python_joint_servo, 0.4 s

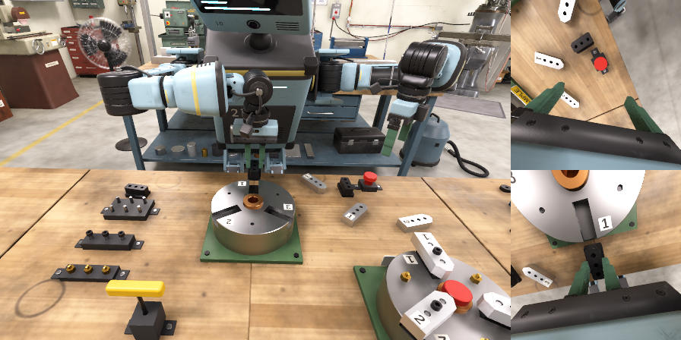R joints 125 19 -87 113 97 -93 -81, 397 -26 105, 0 -1 -100, -7 -100 1, 24. L joints 131 71 -82 120 -77 105 -85, 411 348 170, -1 0 -100, -70 72 1, 110. Torso joints 380. Base. Camera 1016 -59 480, -84 5 -54, 5 100 2
right.servo_j([2.186, 0.333, -1.518, 1.976, 1.701, -1.618, -1.420])
right.gripper.move(0.024)
left.servo_j([2.292, 1.236, -1.436, 2.086, -1.336, 1.834, -1.487])
left.gripper.move(0.110)
torso.move(0.380)
base.move(0.000, 0.000, 0.000)

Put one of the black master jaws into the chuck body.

right.servo_j([2.164, 0.336, -1.530, 1.982, 1.673, -1.602, -1.425])
right.gripper.move(0.000)
left.servo_j([2.293, 1.237, -1.436, 2.087, -1.335, 1.834, -1.487])
